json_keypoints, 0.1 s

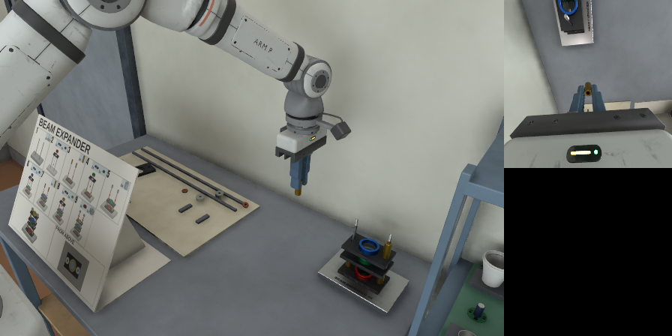R 668 -188 202, 0 0 -100, -100 1 0, 13. Base. Camera 93 -557 629, 65 57 -51, 66 -75 0
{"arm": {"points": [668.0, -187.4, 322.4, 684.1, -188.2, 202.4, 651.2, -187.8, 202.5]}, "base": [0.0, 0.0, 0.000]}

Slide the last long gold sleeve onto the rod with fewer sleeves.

{"arm": {"points": [680.5, -241.9, 330.1, 690.3, -243.1, 210.1, 670.3, -242.8, 210.1]}}
